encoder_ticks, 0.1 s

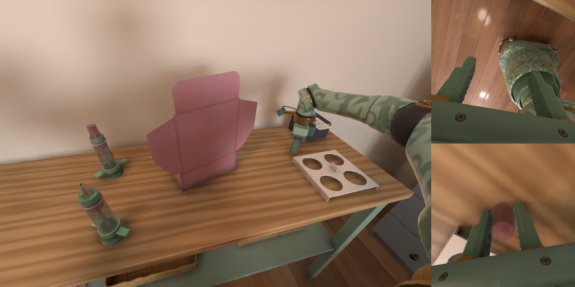R joints 103 65 -106 59 -110 93 -69, 528 -580 17, -1 -1 -100, 56 -83 0, 28. L joints 128 64 -95 136 148 -116 -73, 362 244 181, 0 1 -100, -8 -100 -1, 66. Torso joints 234. Base. Head -29 37. Camera 188 -42 461, 70 -38 -60, -48 -88 0
3223,2793,844,2720,799,3101,1261,28,3504,2771,963,3595,3737,731,1213,66,234,0,0,2048,1724,2471

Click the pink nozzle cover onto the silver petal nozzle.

3230,2795,843,2725,795,3108,1263,0,3504,2771,963,3595,3737,731,1213,66,234,0,0,2048,1725,2472
